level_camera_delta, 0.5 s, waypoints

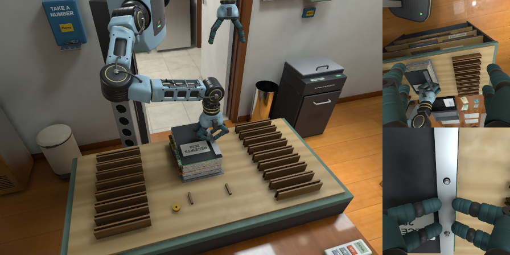R 63 664 712, 0 100 0, 97 0 26, 11, tips 19 -13 108, 19 14 108, -19 14 109, -19 -13 108. L 140 396 1025, 1 97 -23, 100 0 7, 112, tips 19 66 131, 19 -66 131, -19 -66 131, -19 66 131. Base. Camera 768, -1 65 76, 100 2 0

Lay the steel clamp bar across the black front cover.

R500507499500500500489t500514488i500479480m500478478r500521480 L500500500 B500500500
